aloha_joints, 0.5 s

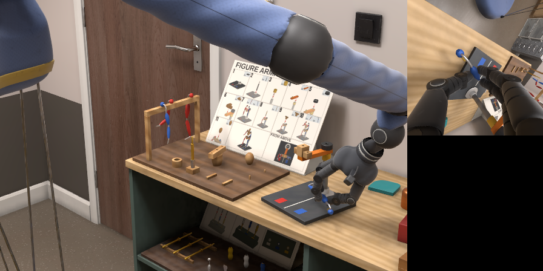R joints 33 66 -53 68 -66 23 -18, 643 -618 78, 8 58 -81, -21 80 56, 9, tips 0 -15 177, 15 12 179, -15 21 178. Torso joints 921. Base. Camera -770 -1289 825, 75 56 -35, 60 -80 -1
[0.577, 1.152, -0.926, 1.195, -1.150, 0.408, -0.310, 0.06, 0.000, -0.015, 0.177, 0.015, 0.012, 0.179, -0.015, 0.021, 0.178, 0.921, 0.000, 0.000, 0.000]

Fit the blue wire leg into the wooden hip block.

[0.364, 1.183, -0.689, 1.279, -1.052, 0.435, 0.447, 0.00, 0.000, -0.007, 0.175, 0.015, -0.001, 0.174, -0.015, 0.021, 0.178, 0.921, 0.000, 0.000, 0.000]
